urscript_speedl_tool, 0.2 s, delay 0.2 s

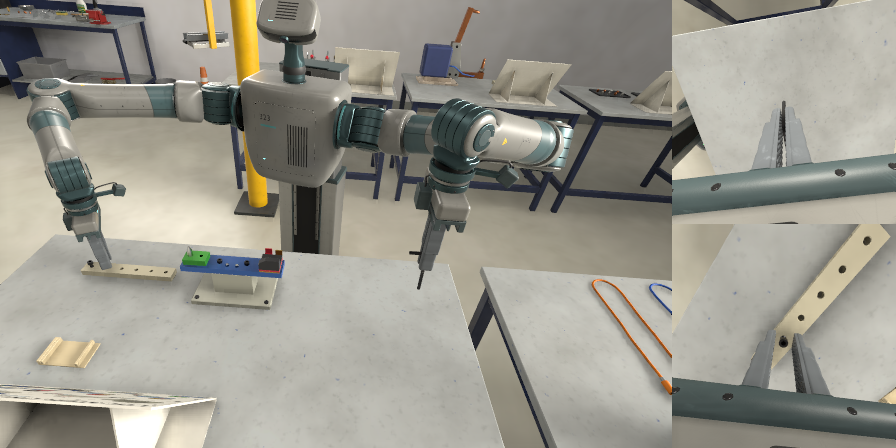R -574 684 716, 0 100 0, 46 0 -89, 24. L 196 444 503, 0 100 0, -5 0 -100, 5. Base. Camera 724, 4 59 81, 100 -6 0

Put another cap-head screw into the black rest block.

speedl(in_tool([-0.002, -0.002, 0.000, 0.00, 0.00, 0.00]), a=5) # right
rq_move(255) # right
speedl(in_tool([0.000, 0.000, 0.000, 0.00, 0.00, 0.00]), a=5) # left
rq_move(255) # left
set_base([0.000, 0.000, 0.00])
